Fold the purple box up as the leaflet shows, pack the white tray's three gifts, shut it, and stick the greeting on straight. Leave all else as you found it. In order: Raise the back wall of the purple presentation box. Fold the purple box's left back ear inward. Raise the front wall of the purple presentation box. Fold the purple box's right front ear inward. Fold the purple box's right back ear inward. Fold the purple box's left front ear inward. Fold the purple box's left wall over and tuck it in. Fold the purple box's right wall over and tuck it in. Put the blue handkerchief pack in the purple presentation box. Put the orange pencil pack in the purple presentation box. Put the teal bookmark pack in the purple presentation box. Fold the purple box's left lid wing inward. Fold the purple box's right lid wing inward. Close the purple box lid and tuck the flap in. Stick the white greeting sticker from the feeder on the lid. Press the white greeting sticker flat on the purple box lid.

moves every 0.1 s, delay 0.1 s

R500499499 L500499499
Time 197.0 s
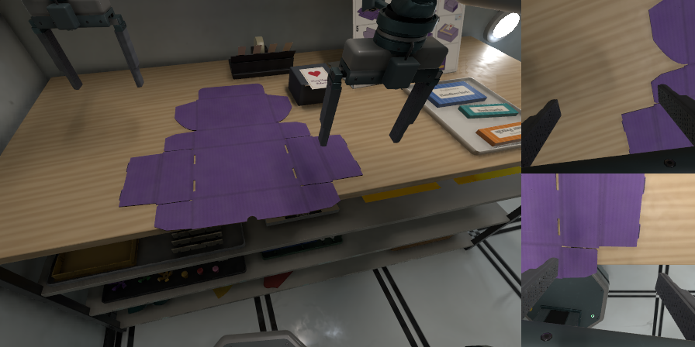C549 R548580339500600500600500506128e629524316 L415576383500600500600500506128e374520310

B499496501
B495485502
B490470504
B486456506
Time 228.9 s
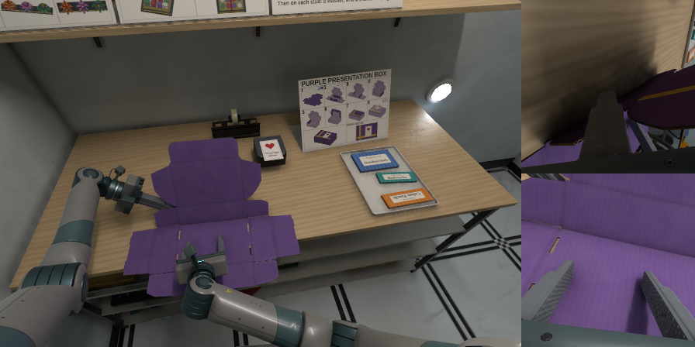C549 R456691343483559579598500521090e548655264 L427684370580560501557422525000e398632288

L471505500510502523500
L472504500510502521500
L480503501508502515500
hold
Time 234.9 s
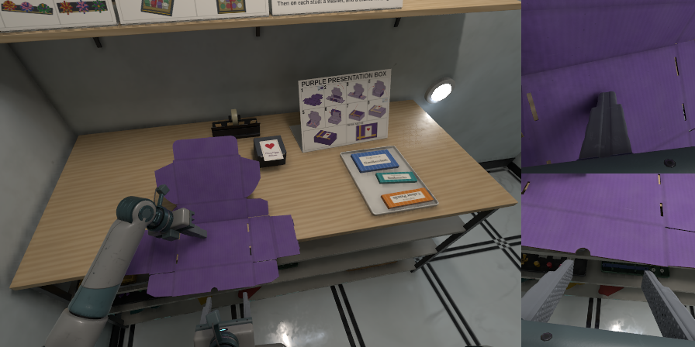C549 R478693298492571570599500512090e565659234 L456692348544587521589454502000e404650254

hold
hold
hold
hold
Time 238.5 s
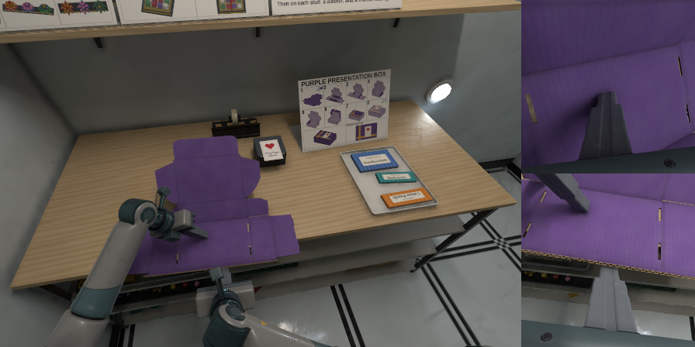C549 R475682317484574566598506517000e563658250 L456692349545587521589454502000e404650255

R496499540488492510500e514492542
R496506539487492510500
R497508532489493509500
R498506522
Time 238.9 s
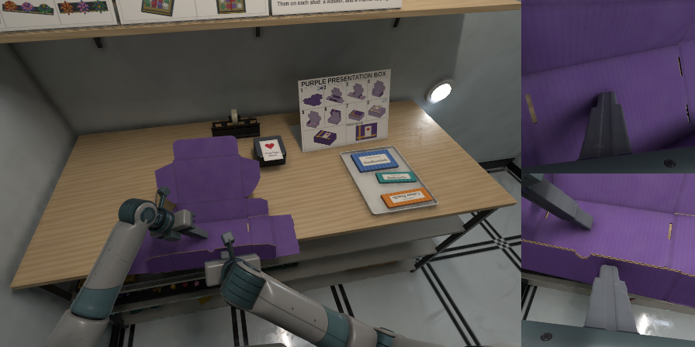C549 R474681329470580552595520525000e568656264 L455692349545587521589454502000e404650254

R500501507499499502500
R502496491505503497500
R503492480509505494500
R504491473511507492500
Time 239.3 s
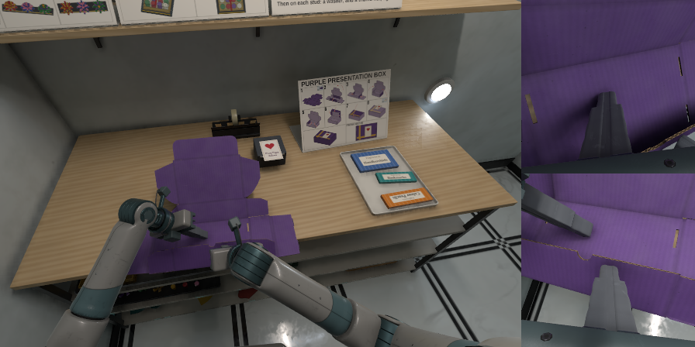C549 R473682331467581549594523526000e569655265 L455692348545587521589454502000e404650254

R504495470511507492500
R505500470511507492500
R504505472511507493500e493505470
R504510472510507493500
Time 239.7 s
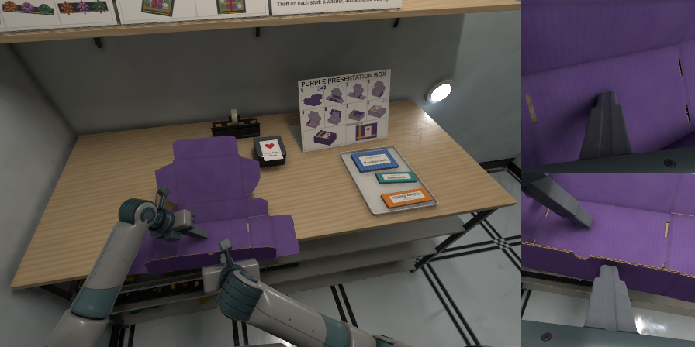C549 R475680322479576561597511521000e564658254 L456692349545587521589454502000e404650255

R509512475506504497500
R519513480500500502500
R529513487493496507500
R536511494488492511500
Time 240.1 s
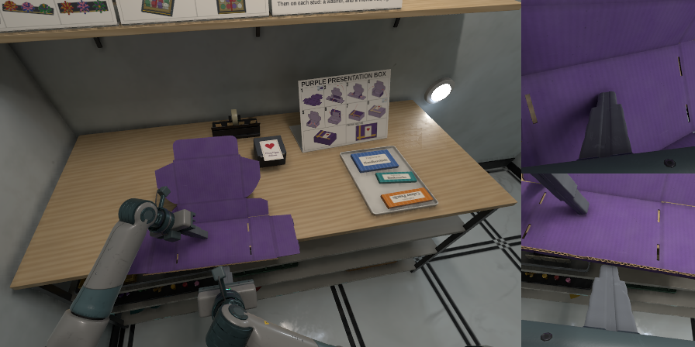C549 R477683315484573567598506517000e566658248 L456692349545587521589454502000e404650255

R540508498484489514500e576485515
R541506500483488516500e583478522
R541505501483488516500e586471525
R541505501482488516500
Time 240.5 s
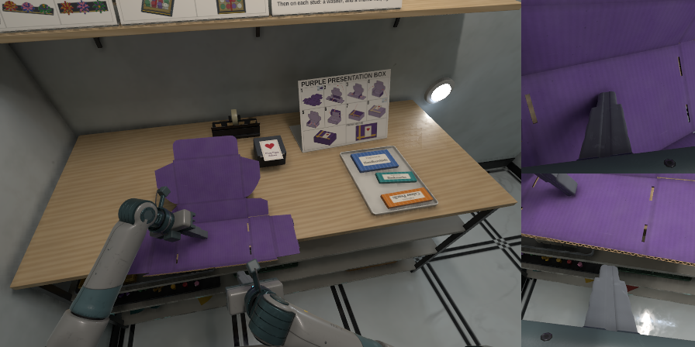C549 R488687313469578554595521524000e586655250 L455692349545587521589454502000e404650255

R541504501482488516500
R541504501482488517500
R535502502485490515500
R524501502
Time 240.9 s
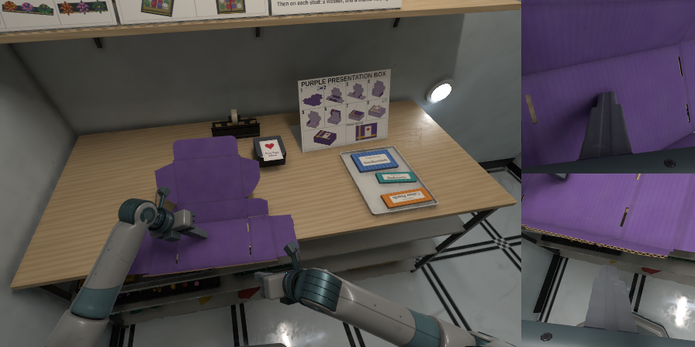C549 R502689313447579531584544530000e617640259 L455692349545587521589454502000e403650254

hold
hold
hold
hold
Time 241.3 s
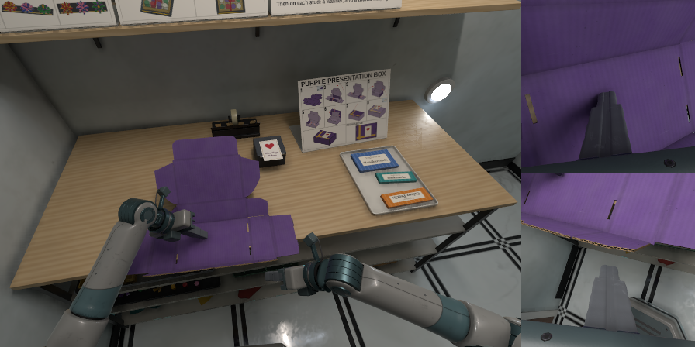C549 R506689313441577525580552531000e622636260 L455692348544587521589454502000e403650254

hold
hold
hold
R499501499
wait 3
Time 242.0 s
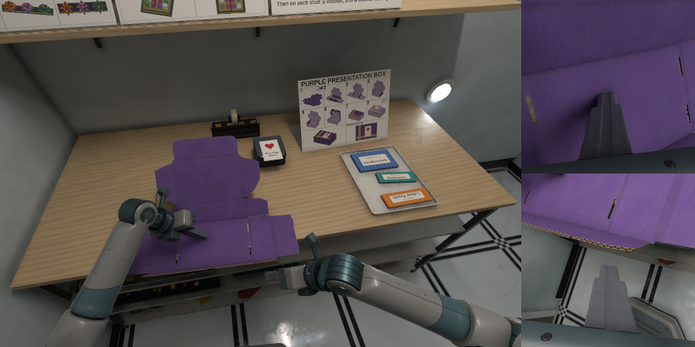C549 R506689313441577525580552531000e622636260 L455692349544587521589454502000e403650254

hold
R503496511498500499500
R506492522496500498500
R508488532494501498500
R508488534492501497500
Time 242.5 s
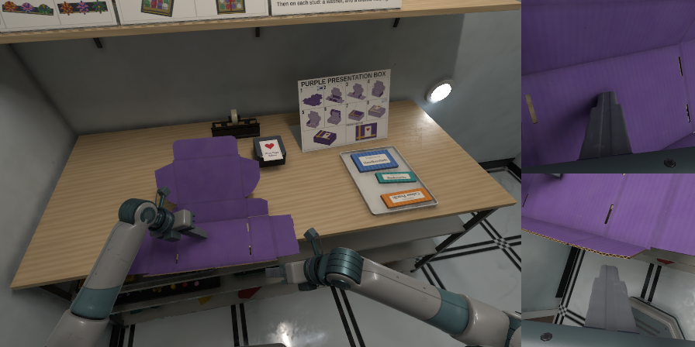C549 R507687318442578522581551529000e622635265 L455692349544587521589454502000e403650255

R503488534489501496500
R497488533486501494500
R490490532484501492500
R483492530484501491500
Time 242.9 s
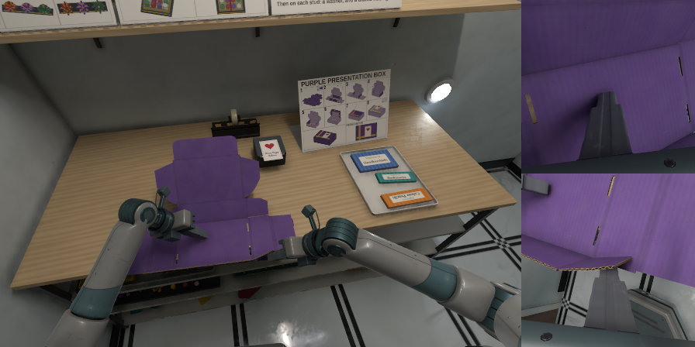C549 R508685327445583514583551523000e620633275 L455692349544587521589454502000e403650254

R478496527485501491500
R473500523488501491500
R469503518491501491500
R467506514493501490500
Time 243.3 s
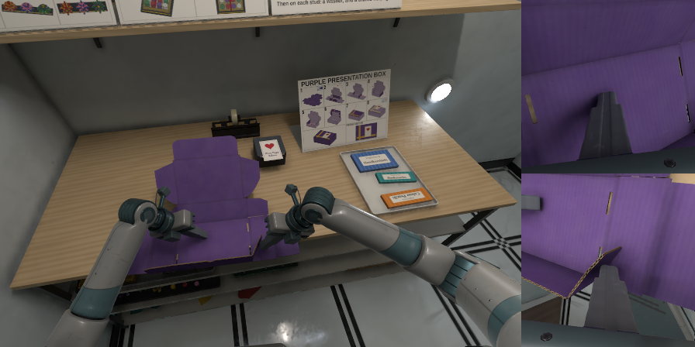C549 R502684335453588501588546514000e608632291 L455692348544587521589454502000e403650254

R466509508494500489500e449501532
R465510502494500489500e448500529
R466511494494500489500
R468510486495500489500
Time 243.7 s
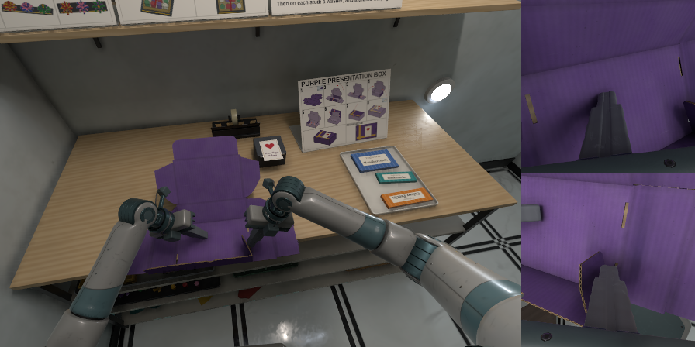C549 R490687337465593494593536511000e589633303 L455692348544587521589454502000e403650254

R472512479495500490500
R477512475496500491500
R485510479
R493505488
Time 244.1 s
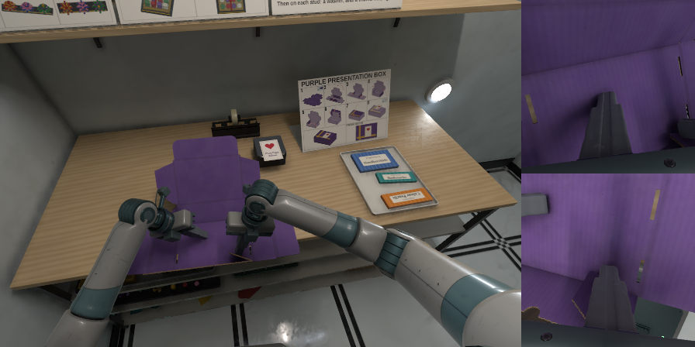C549 R483690331473596490596528509000e580634305 L455692348545587521589454502000e404650254

R502499502500500501500
R510493513502500503500
R516490520503500506500
R519488521504500507500
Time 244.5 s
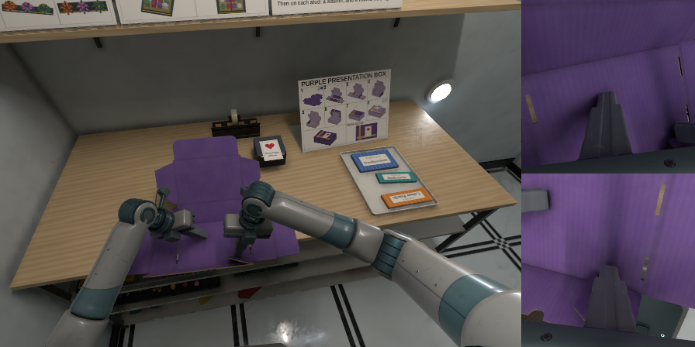C549 R483690332473596490596528509000e578635305 L456692348545587521589454502000e404650254

R522489517504500508500
R525490512504500509500
R528491507505500509500
R529490504505500509500
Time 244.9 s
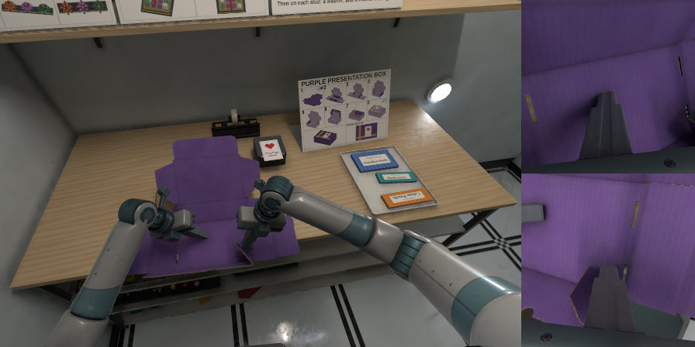C549 R490686337465594494593535511000e587633303 L455692348545587521589454502000e404650254

R529491499505500509500
R529490497504500508500
R531486503503500506500
R532481515501500505500
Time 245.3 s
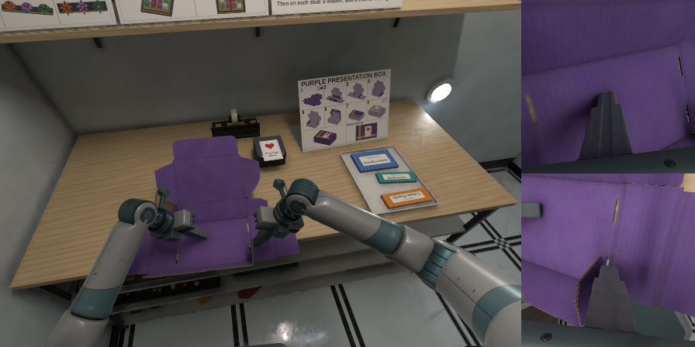C549 R499683336457590499589543513000e600632297 L455692348545587521589454502000e403650254

R529484533499500505500
R524491548497500506500
R520499559496500507500
R517503564496499508500
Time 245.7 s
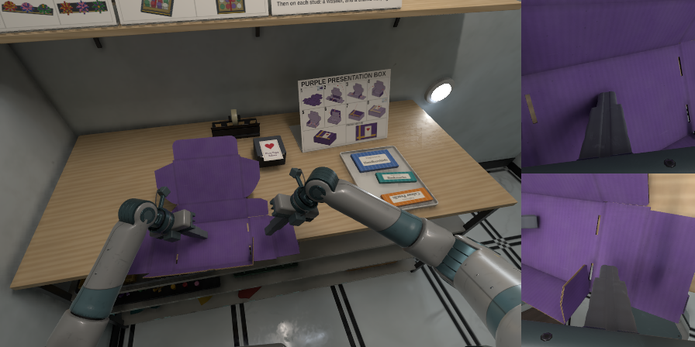C549 R508679346452588498587548512000e608628297 L455692348544587521589454502000e403650254

R515505566496500508500
R513506566496500508500
R508508566497500507500
R501511564
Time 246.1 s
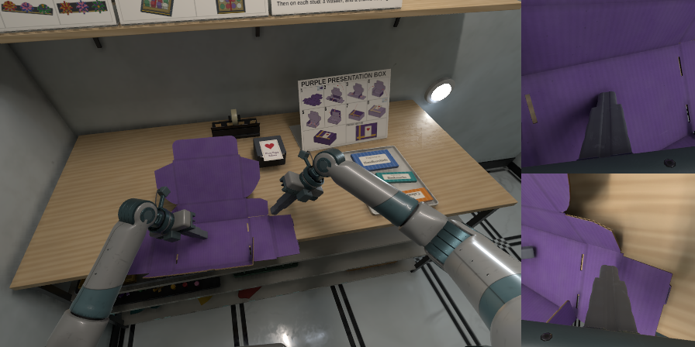C549 R513681366444583494582556510000e605624304 L455692348544587521589454502000e403650254

R491515557
R481517548
R471520530501501500500
R465521512
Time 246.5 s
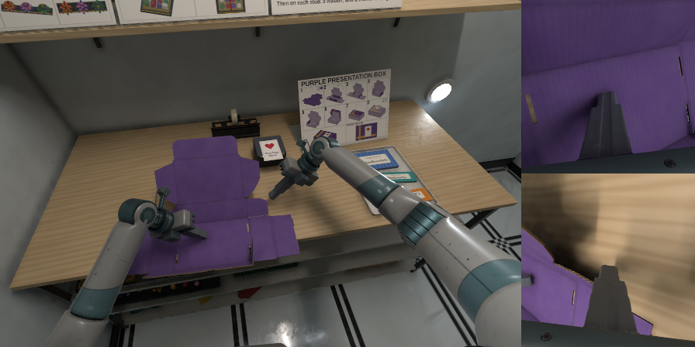C549 R509686384441580492580559510000e589621316 L455692348544587521589454502000e403650254

R471517501
R482510498
hold
hold
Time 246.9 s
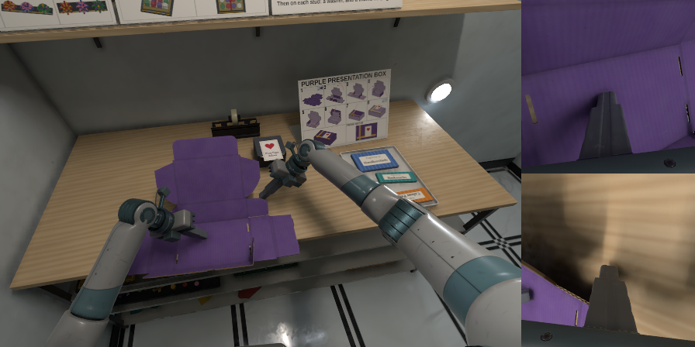C549 R502690385441581493580559510000e583622316 L455692348545587521589454502000e404650254

hold
R499500500
R500499498
R503495489502500499500
R506489477505500497500e530505486
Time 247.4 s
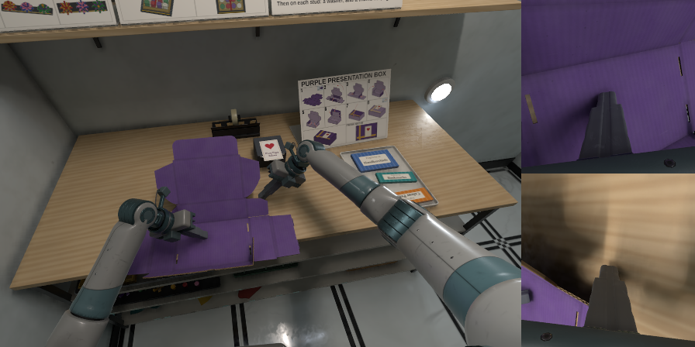C549 R502690384442581493580559510000e583623316 L455692348545587521589454502000e403650254

R507485468508500496500e540506479
R505482463510500495500
R500482462511500495500
R495485461511500494500
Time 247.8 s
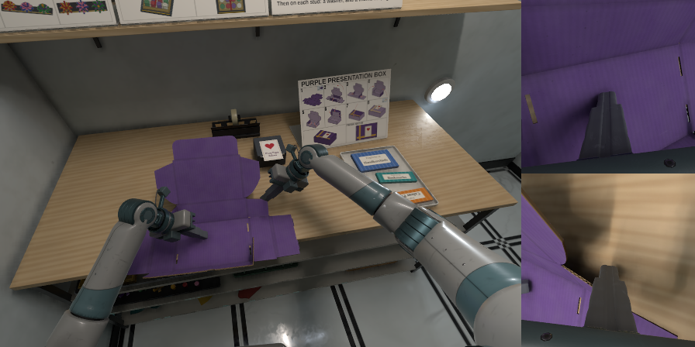C549 R503686377445583500583555513000e593624311 L455692348545587521589454502000e403650254

R488488462510501494500
R482491463508501493500
R475495466505501493500
R471499469501501492500
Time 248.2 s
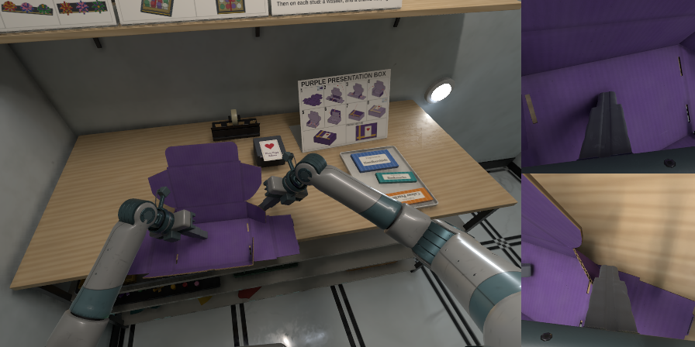C549 R501682366451587510586547518000e599626305 L455692348544587521589454502000e403650254

R466505475498501491500
R464508481497502489500
R462511491497502488500
R462514500497502488500
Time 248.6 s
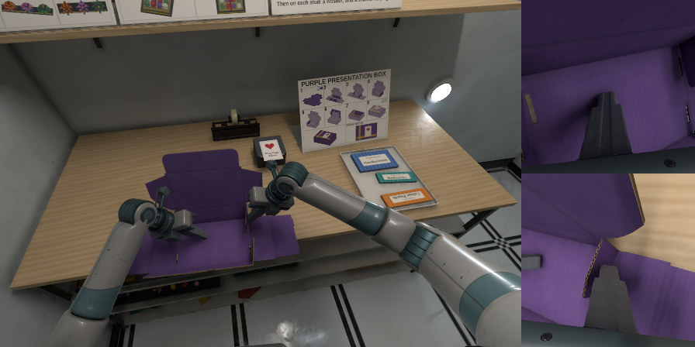C549 R490683357461591510591537517000e587630308 L455692348544587521589454502000e403650254

R464518509497501489500
R469519515497501491500
R479515514
R490508508
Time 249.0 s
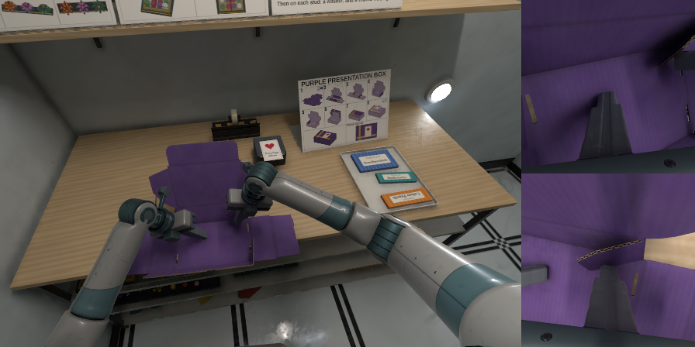C549 R480689359472596508595527514000e571628313 L456692348545587521589454502000e404650254

R502499499500500501500
R512491492501499503500
R519486489502499505500
R523484488502499506500
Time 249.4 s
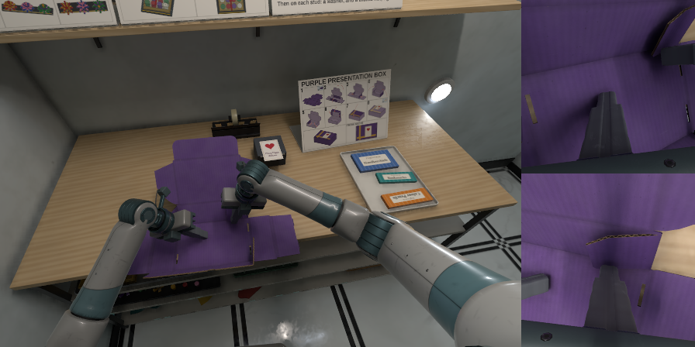C549 R479689360472596507595527514000e572629313 L456692348545587521589454502000e404650254

R526485492502499508500
R527486497502499509500
R528489502502499509500e542497489
R528490506502499509500
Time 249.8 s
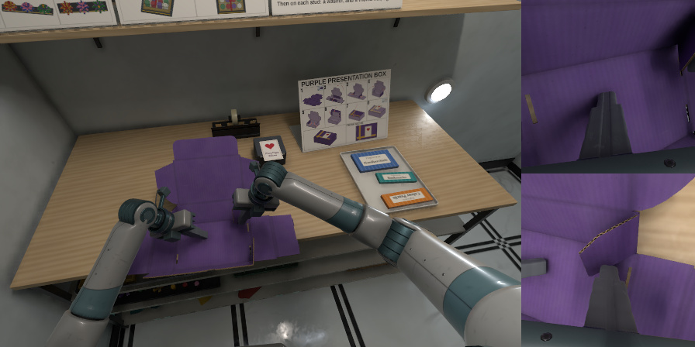C549 R486684357465593509593533516000e583630309 L455692348545587521589454502000e404650254

R528492511502499508500
R526490512502498508500
R520473510
R514452505
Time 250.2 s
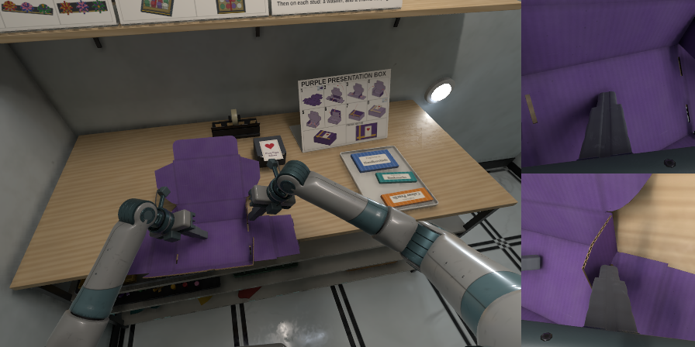C549 R496681360456589511589542518000e597627305 L455692348545587521589454502000e403650254

R509435501
R506431497
R504447498
R502469498
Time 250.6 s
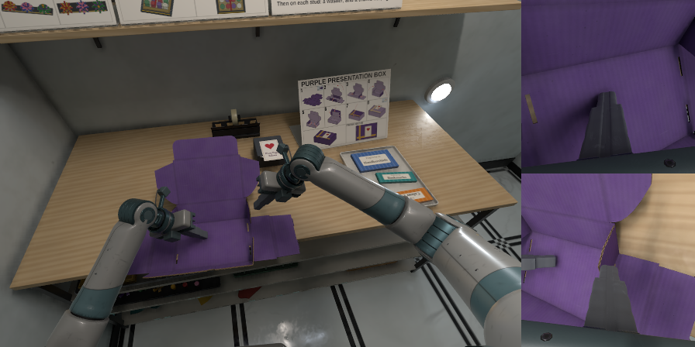C549 R499663360454588512588543519000e601621310 L455692348545587521589454502000e403650254

hold
R500496499500500500500
hold
hold
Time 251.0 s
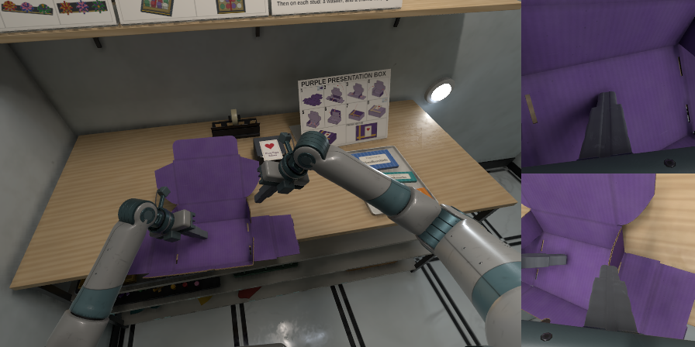C549 R499657360454588512588543519000e601620311 L455692348545587521589454502000e403650254

R490502494504485497540 L492491495
R480504489509470495540 L482472490
R471505484513456493540 L472452484
R468504480515451492540 L466440480501500500500
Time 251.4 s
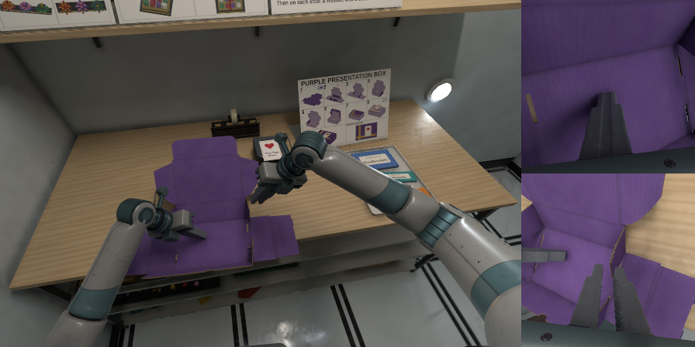C549 R496658357455589508585540536040e598618313 L452689346544587521589455503000e399649252

R467504478516449492540 L465445469503501499500
R467505478516449491536 L465458457504502498500e466489462
R468506479515448491500 L466474446506502497500
R468506479515448491500 L467487439508502497500
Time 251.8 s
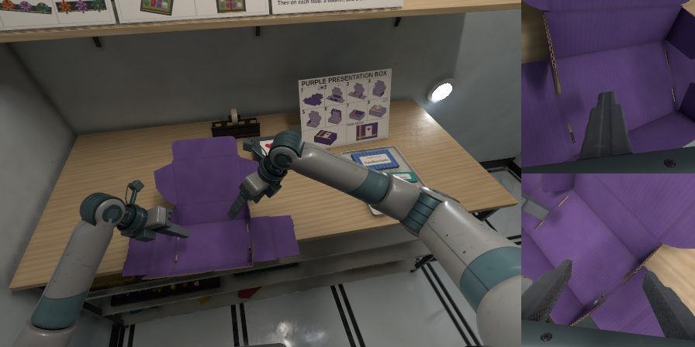C549 R487659352460592501560525576105e591614319 L444674339545587523589454501000e392646247

R468508480515448491500 L467495435509502497500
R469513480515451492500 L468498433510502496500e482480404
R476527484512461494500 L469500432510502496500
R484542489508473496500 L472504435510501496500
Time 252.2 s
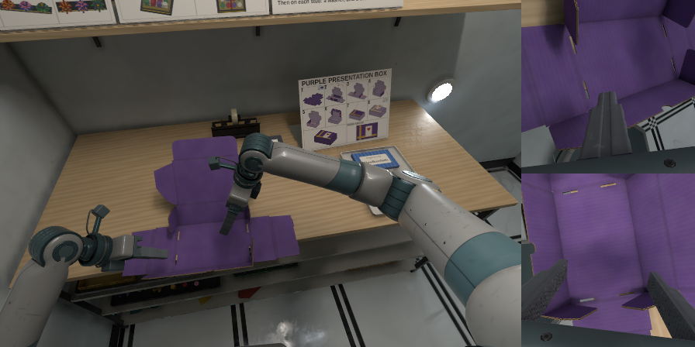C549 R476663346471596497506505600105e576608328 L432671318549582530587450495000e382640214

R493554493505485498500 L481518449508501498500
R498560497 L492534467506500499500
R500559498 L503546485
R501555500 L508549497e524512491
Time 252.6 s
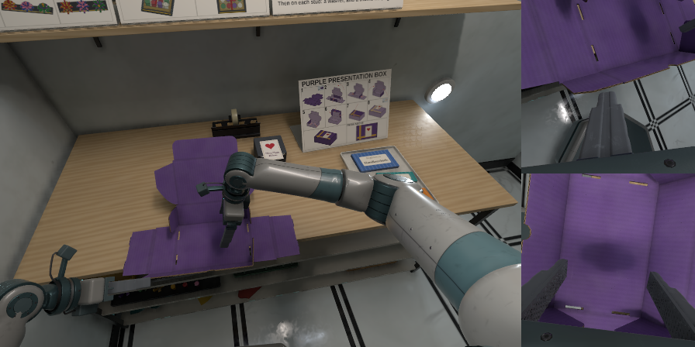C549 R473676344474597497489500599105e573612326 L426675304552578536585448490000e383635196

R501546500 L508537501501500500500e519512500
R501535499
R501522499 L503508500
hold
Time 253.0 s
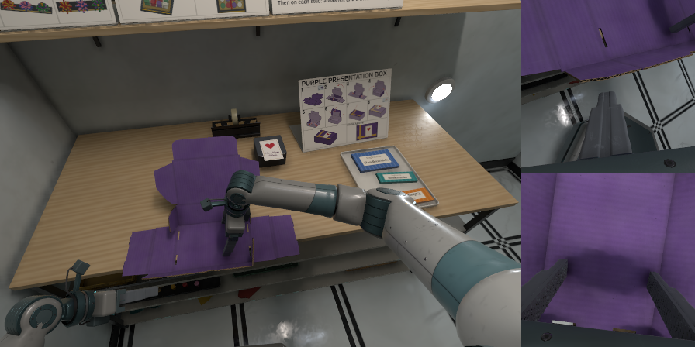C549 R473692344474597497488500599105e571619321 L428688303552577538585448489000e390638193

hold
hold
hold
hold
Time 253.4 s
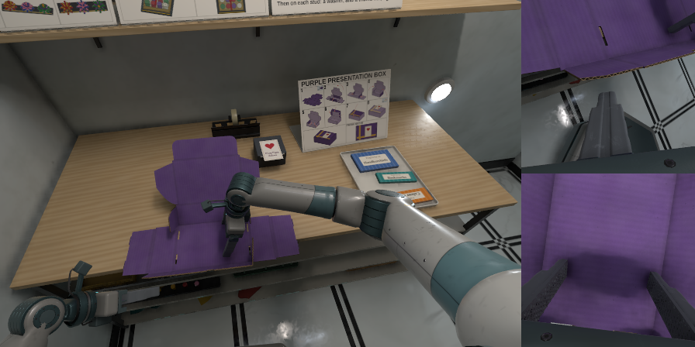C549 R472692345474597497488500599105e571619322 L428689304552577538585448489000e390638194

hold
hold
hold
L500498500
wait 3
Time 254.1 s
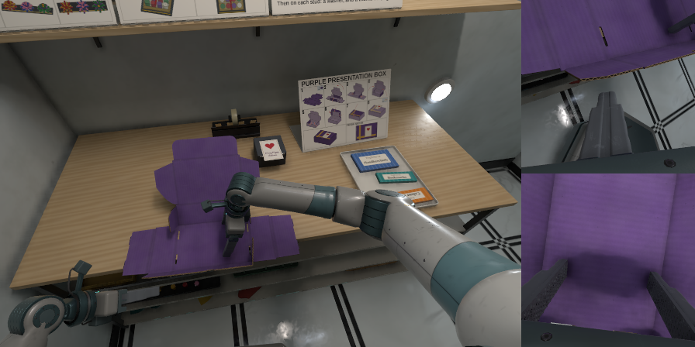C549 R472692345474597497488500599105e571619322 L428688304552577538585448489000e389638194

hold
L493496510497500500500
L487492520494500501500
L482488530491500501500
L484486533488499502500
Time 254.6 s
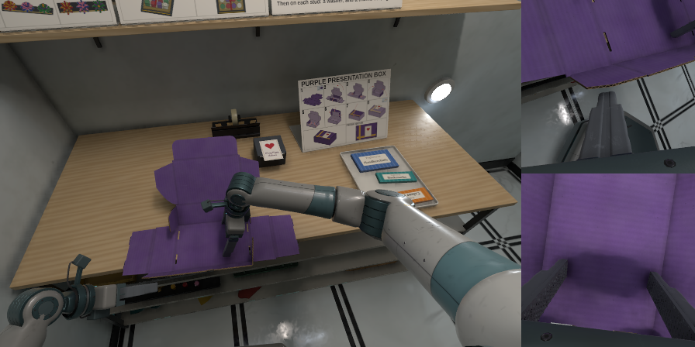C549 R472692345474597497488500599105e570619322 L425687309551579534585448491000e386638201

L491485535485499502500
L498486535483499503500
R501509498500500500500 L506489535482499505500e493506578
L513492535482499506500
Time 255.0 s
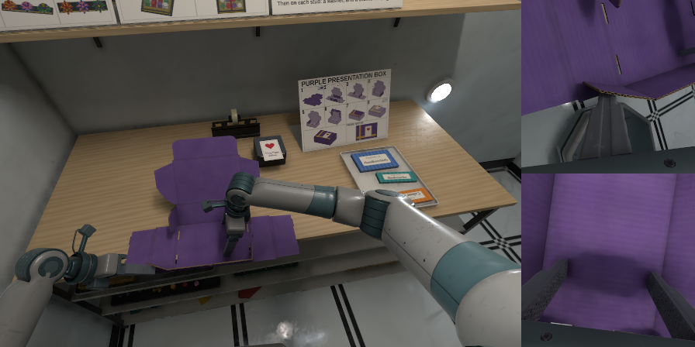C549 R473692345474597497488500599105e571619322 L423683319549585521587450501000e380640222

L521497533485498507500
L527502530488499508500
L532507523490499509500
L535510517490500510500
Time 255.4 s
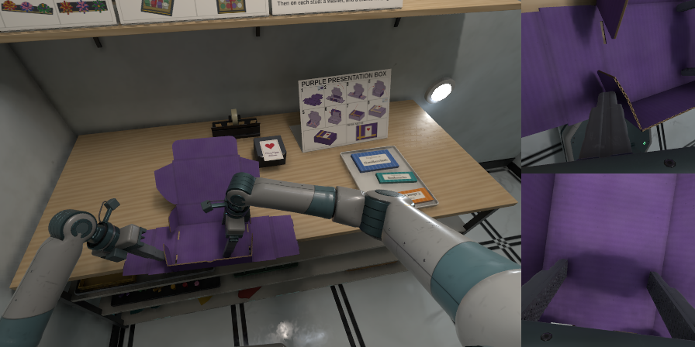C549 R472692345474597497488500599105e571619322 L429683327543590509590457508000e382642238

L538511508490500510500
L539511499491500510500e514501536
L538512488492500509500e502495526
L533514481493500508500e497494517
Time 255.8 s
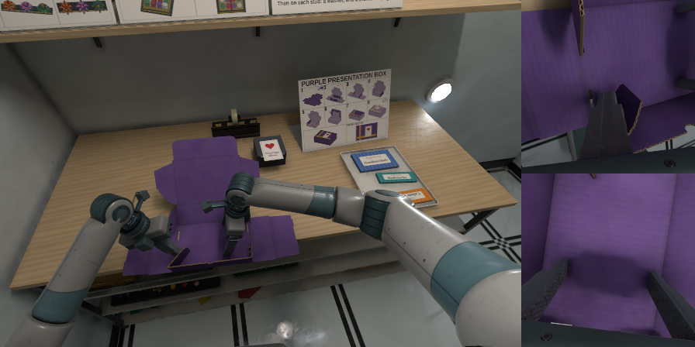C549 R472692345474597497488500599105e570619322 L440687330533595500594468512000e390644252

L523511483495500506500
L512506489
L499498500500500499500
L488493509503500496500
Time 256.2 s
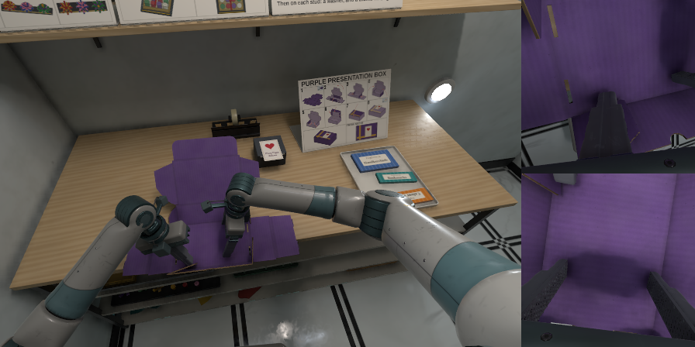C549 R472693345474597497488500599105e570619322 L447690325526596495596475514000e389643256

L480489514505500495500
L477487514506500494500
L475487510506500493500
L473489505507500492500
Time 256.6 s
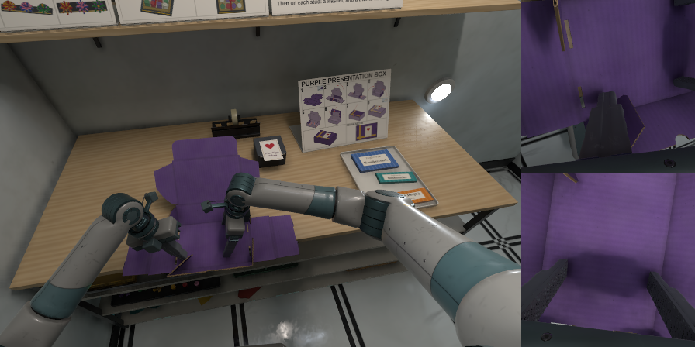C549 R472693344474597497488500599105e571619322 L441686329532595500594468512000e384640254

L472490500507500492500
L472491495507500492500
L473491491507500493500
L473490487506500494500
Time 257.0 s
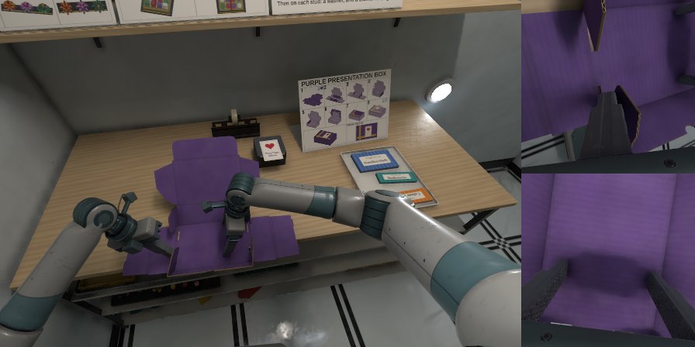C549 R472693345474597497488500599105e571619322 L433684329539592506591460510000e378638248

L470485482505500496500
L467479478
L462480474506498500500
L458486471510495502500e477477443
